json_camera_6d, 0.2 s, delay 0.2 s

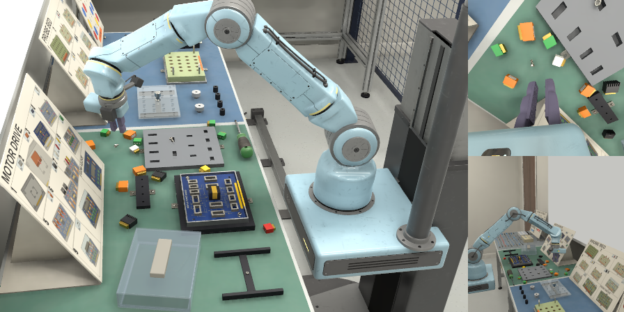R -291 -73 1518, 5 70 71, 94 20 -26, 14. Base. Camera 852, 4 -84 -54
{"arm": {"position": [-0.291, -0.073, 1.518], "rotation": [0.327, -0.686, 0.649, 0.944, 0.204, -0.260], "gripper": 0.014}, "base": [0.000, 0.000, 0.000]}

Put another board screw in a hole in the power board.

{"arm": {"position": [-0.311, -0.063, 1.545], "rotation": [0.365, -0.701, 0.613, 0.929, 0.224, -0.296], "gripper": 0.014}, "base": [0.000, 0.000, 0.000]}
